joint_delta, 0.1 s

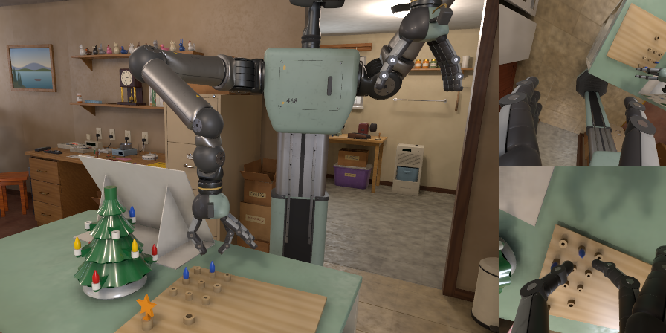R joints 96 43 -124 104 -58 -2 48, 491 -247 88, 0 3 -100, -20 98 3, 27, tips 0 -23 145, 23 103 129, 0 22 147, -23 103 129. L joints 151 24 -133 97 -74 52 -121, 510 195 502, 0 0 -100, 0 -100 0, 126, tips 0 76 145, 23 -74 147, 0 -74 147, -23 -74 147. Torso joints 874. Base. Camera 1304 -84 471, -98 -9 -20, -9 100 2

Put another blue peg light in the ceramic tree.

R490498499495508493497501t500499500i500500499m500500500r500500500 B500500500
